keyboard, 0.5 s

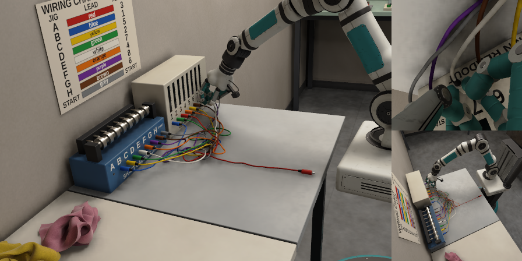R -4 615 1520, -49 85 18, -80 -53 29, 18, tips 0 28 100, 26 -8 108, 12 6 142, -10 3 140, -26 -9 108. Camera 666, -3 43 90, 100 8 0

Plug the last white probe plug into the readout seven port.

> a10 r1 w4 k2 e1 j3 x16
